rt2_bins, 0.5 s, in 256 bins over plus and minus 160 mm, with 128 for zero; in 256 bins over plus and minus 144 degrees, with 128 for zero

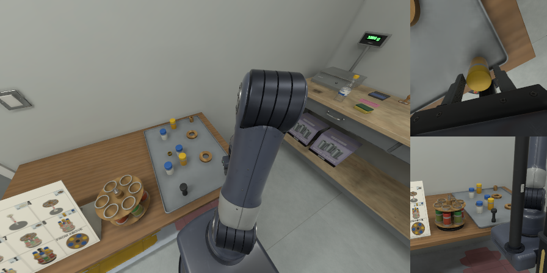R 284 -176 66, 0 0 -100, -27 -96 0, 56. Base. Camera 13 117 708, 63 -31 -71, -45 -89 0

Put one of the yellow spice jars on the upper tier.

0 128 128 127 128 128 128 180 128 128 128
